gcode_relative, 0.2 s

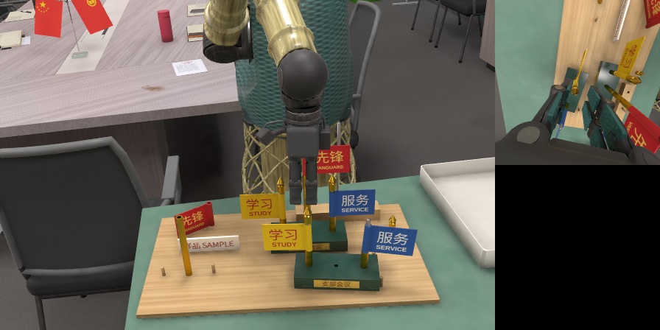R 873 6 225, 0 -2 -100, -100 5 0, 30. Base. Camera 1744 -5 765, -87 -9 -48, -6 99 -8

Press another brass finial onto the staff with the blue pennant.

G91 G1 X-20.2 Y-31.1 Z10.0
